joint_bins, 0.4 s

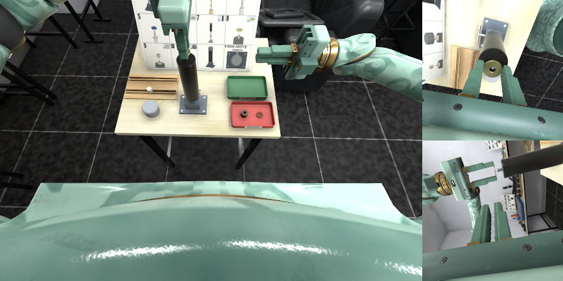R joints 64 58 -75 100 -26 57 -29, 461 -118 1027, 1 100 -1, -1 -1 -100, 7. L joints 92 20 -75 94 132 -130 28, 487 65 1024, 0 1 -100, -100 2 0, 28. Torso joints 312. Base. Head 0 69. Camera 132 0 1322, 36 0 -93, 0 -100 0

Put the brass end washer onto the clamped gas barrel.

128 128 128 128 128 128 128 20 127 128 128 129 127 129 128 54 128 128 128 128 128 128
